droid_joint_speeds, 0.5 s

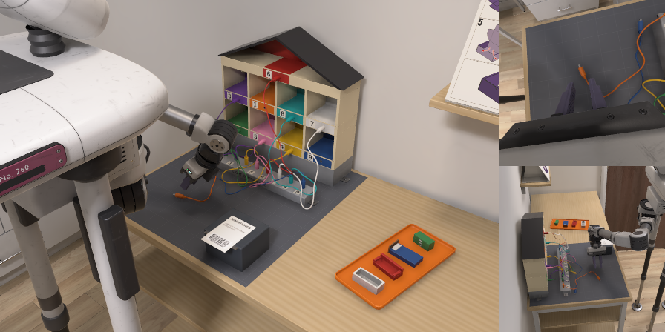R joints -70 105 104 135 102 102 -158, 570 155 71, -4 56 -83, 100 7 0, 26. Torso joints 614. Base. Camera -218 -740 865, 64 55 -53, 64 -77 -2

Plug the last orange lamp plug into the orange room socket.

[0.08, -0.05, 0.29, -0.11, 0.21, 0.04, -0.11, 0.73, 0.000, 0.000, 0.000, 0.000]
